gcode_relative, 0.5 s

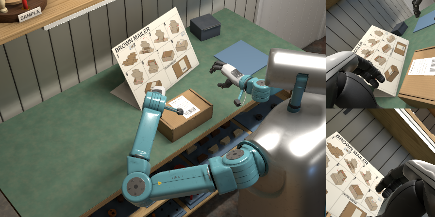R 542 -139 974, 71 -1 -71, 71 -1 71, 48, tips 15 15 124, 21 78 125, 4 78 125. L 533 170 1011, 20 -17 -96, -73 63 -26, 55, tips 15 -12 125, 21 -82 125, 4 -82 125. Base. Camera -419 965 2197, 55 -47 -69, -65 -76 -1

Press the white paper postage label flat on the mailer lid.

M2
